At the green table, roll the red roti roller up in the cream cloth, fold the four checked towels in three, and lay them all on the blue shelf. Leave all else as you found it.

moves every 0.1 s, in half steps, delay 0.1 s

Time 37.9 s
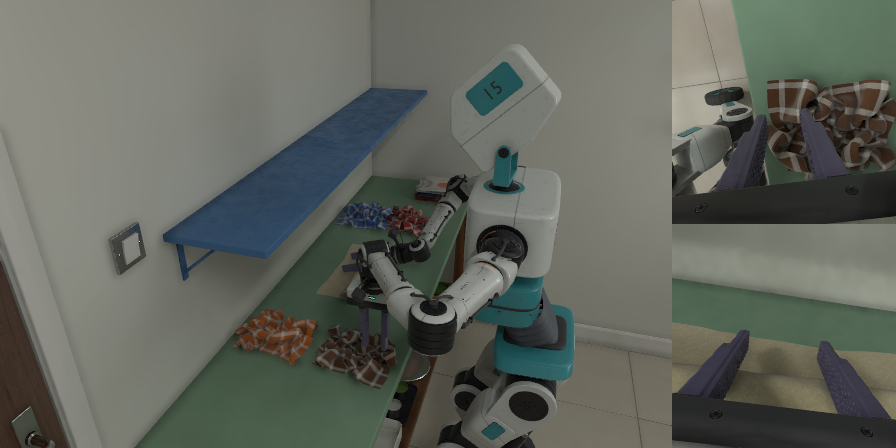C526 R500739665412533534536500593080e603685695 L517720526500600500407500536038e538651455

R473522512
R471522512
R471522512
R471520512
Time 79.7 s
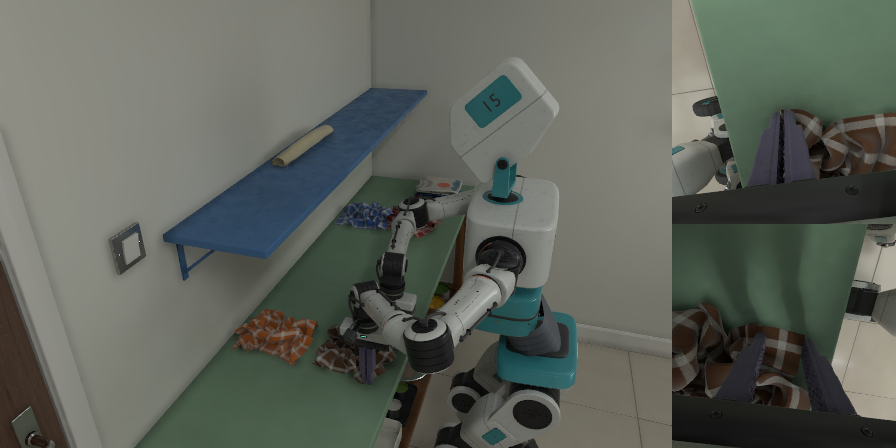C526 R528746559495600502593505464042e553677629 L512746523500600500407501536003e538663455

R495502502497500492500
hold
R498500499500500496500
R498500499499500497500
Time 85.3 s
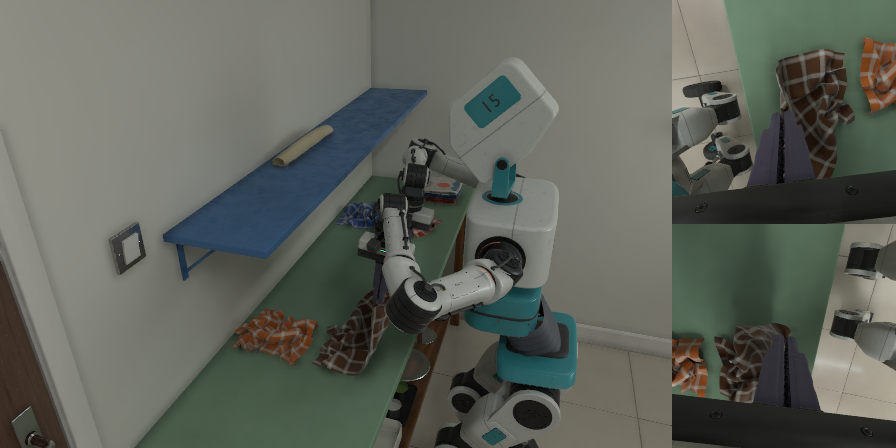C526 R539693589486599505592515464003e563637659 L520693540487599505408486536003e531644464

R518448545502500505500e536462533 L514446534502500505500
R514456539502500505500e542456529 L511456531502500505500
R511464531503500503500e536464522 L509466525502500505500
R508474523 L506476518503500503500
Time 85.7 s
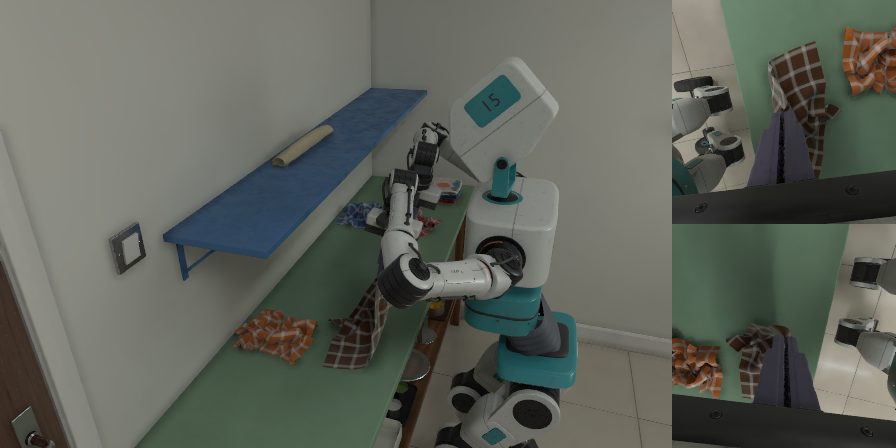C526 R543681599481598507591520464003e572627667 L523681548482598507408481535003e528636471

R503486512502500501500 L502486510
hold
hold
hold
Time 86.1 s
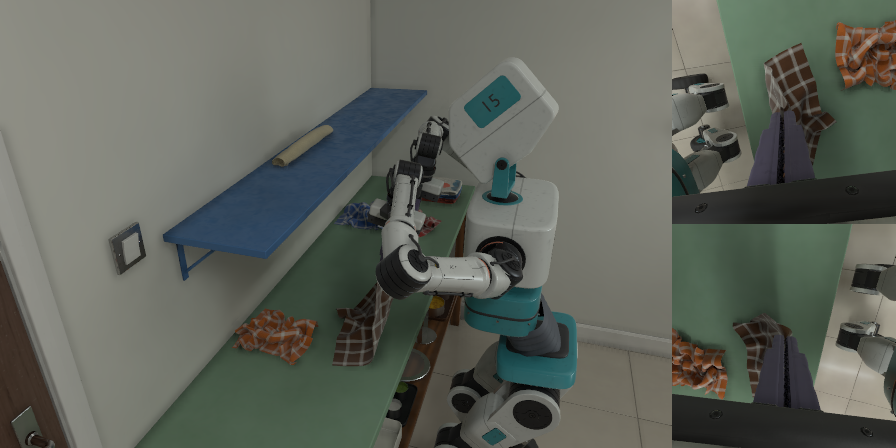C526 R544678602480598508591522465003e575625669 L524677550480598508409479535003e528633474

hold
hold
hold
hold
R506486507 L506486502
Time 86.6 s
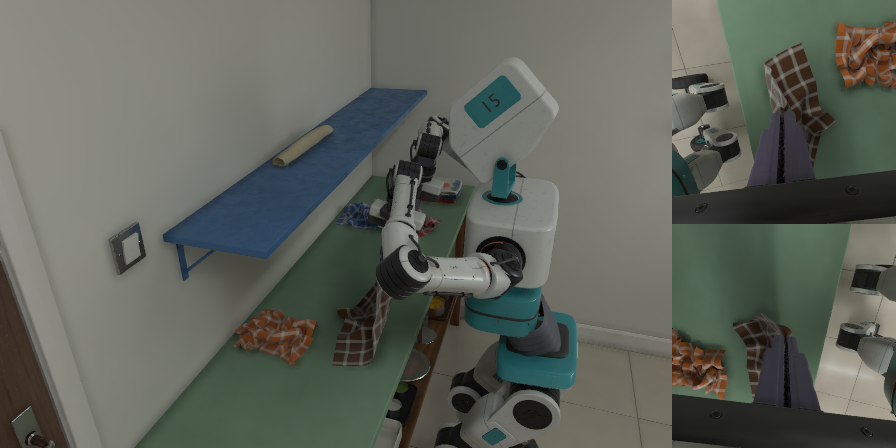C526 R544678602480598508591522465003e575625668 L524678550481598508409479535003e528633474

R512470514499500497500 L510470507499500497500
R519456521497502497500e534470517 L517458511497500497500
R526452526498502495500e547460518 L520452515497500497500
R531448530500500496500e553458518 L526450515499500497500
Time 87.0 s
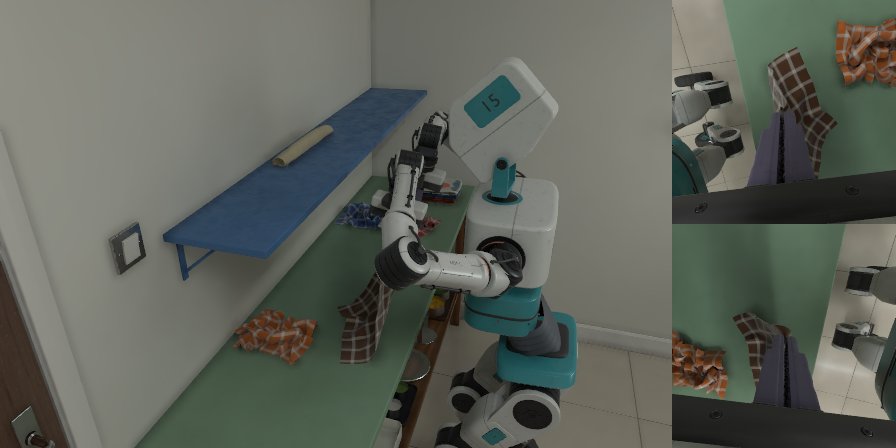C526 R547671605482598507591519464003e578622670 L527671552482598507408481535003e527630476

R532450531498500495500e551468519 L529450519500500496500
R534454532498500495500e543482522 L530454521498500495500
R535460535500500496500e543486522 L532460522498500495500
R537466535500500496500e551482524 L534468523498500495500
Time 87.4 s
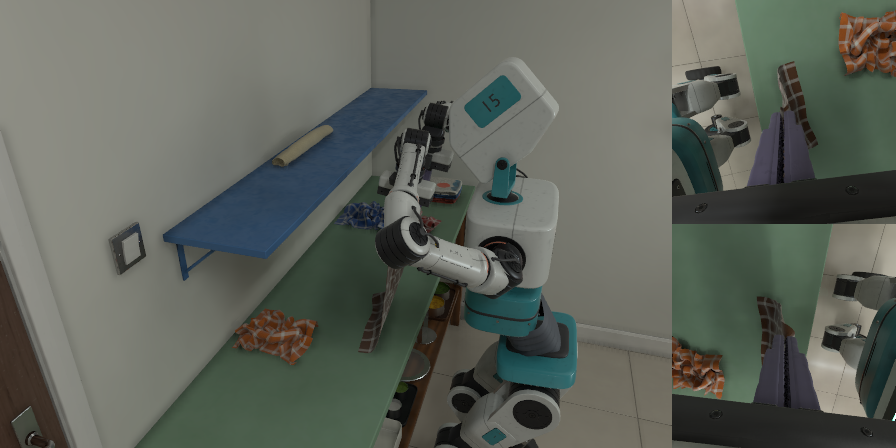C526 R555660612485599505592516464003e589615675 L533660556486599505408485536003e528622483

R541470537500500496500e548490525 L535472526
R542474539498500495500e538502527 L536474528499500497500
R543476542498500495500e536508528 L540476530500500496500
R545478543500500496500 L542478533500500496500
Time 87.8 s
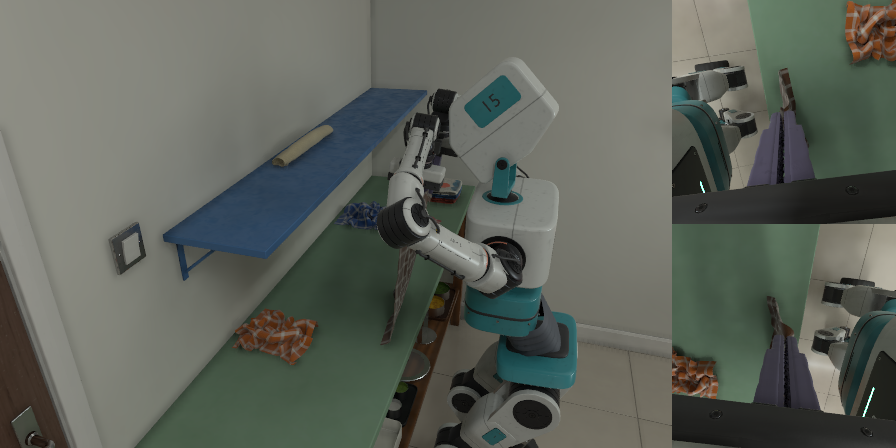C526 R563654620488599504592512464003e599613681 L541654562488599504407487536003e529616491

R549480544502500496500 L544480534499500497500
R547486542502500496500e548506525 L542486533497500497500
R541490537500500496500e554500521 L538490529
R531494528e541504515 L530494521499500497500
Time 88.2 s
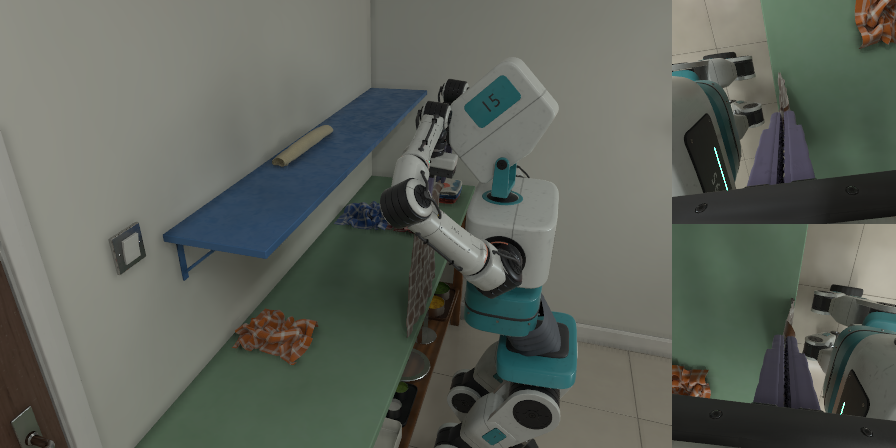C526 R574650629490599503593510464003e609616687 L551650569491600503407490536003e531609500

R524496521e523508512 L522498516
R512498514e510504507
R504500506 L502500501
hold
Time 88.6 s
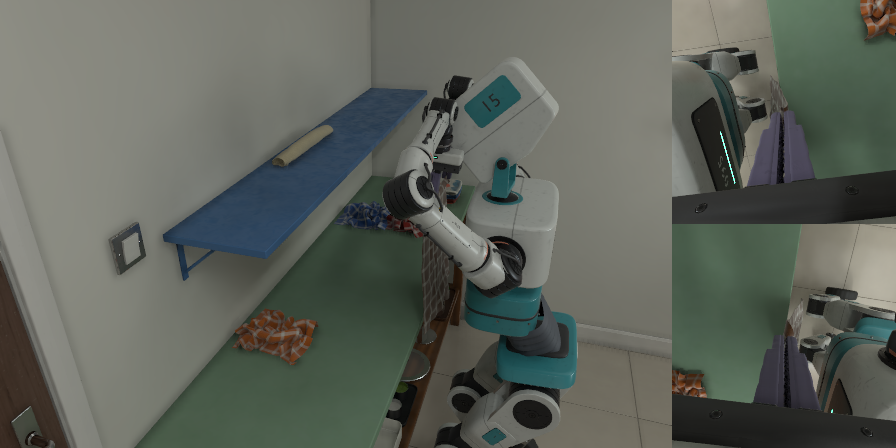C526 R578649633491600503593509464003e615617689 L555649572492600503407491536003e533606504

hold
hold
hold
hold
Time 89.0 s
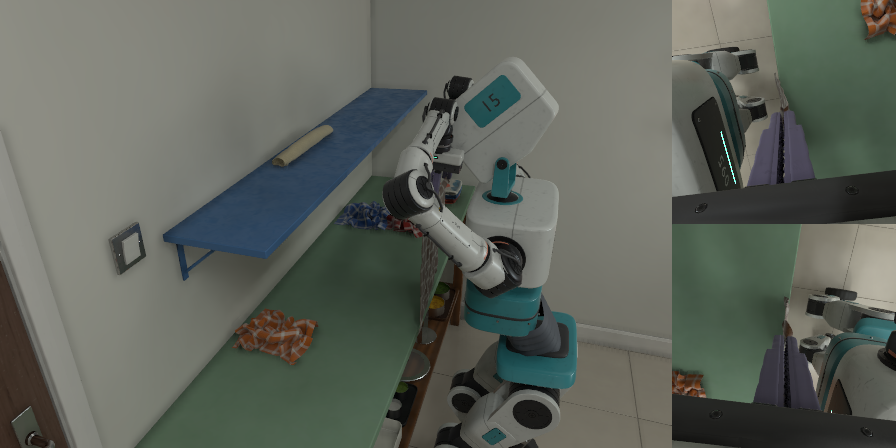C526 R578649633491600503593509464003e615617690 L555649572492600503407491536003e533606504

hold
hold
hold
hold
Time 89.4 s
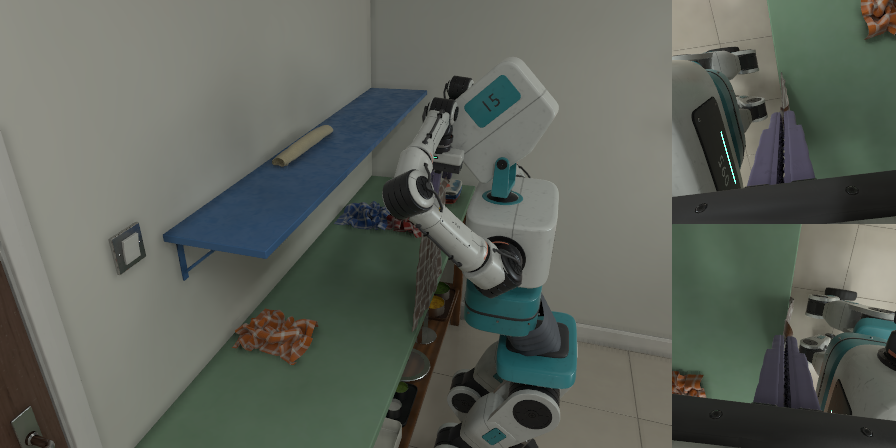C526 R578649633491600503593509464003e615617689 L555649572492600503407491536003e533606504

hold
hold
hold
hold
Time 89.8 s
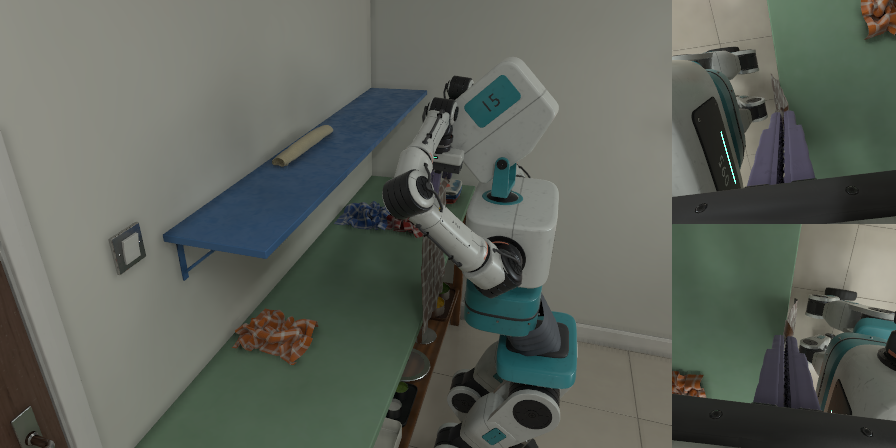C526 R578649633491600503593509464003e615617690 L555649572492600504407491536003e533606504

hold
hold
hold
hold
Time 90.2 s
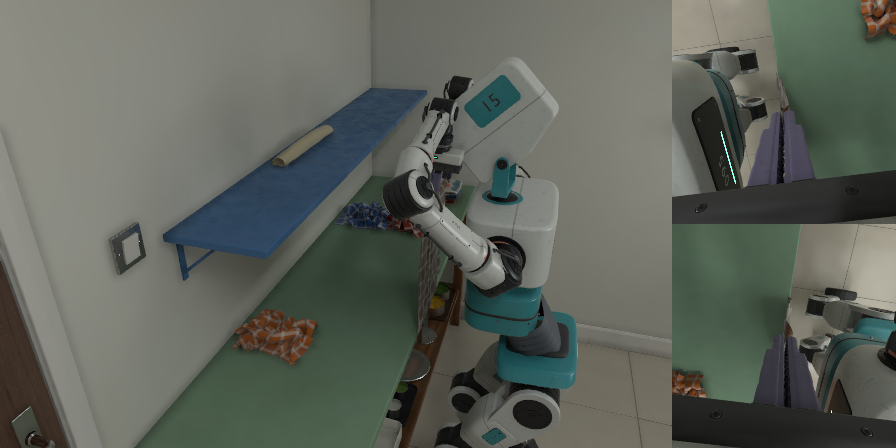C526 R578649633491600503593509464003e615617689 L555649572492600504407491536003e533606504

hold
hold
hold
hold
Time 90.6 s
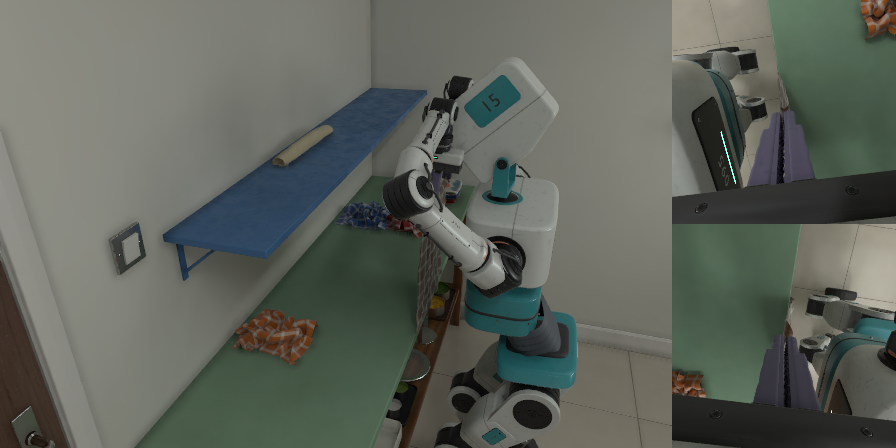C526 R578649633491600503593509464003e615617689 L555649572492600504407491536003e533606504

hold
hold
hold
hold
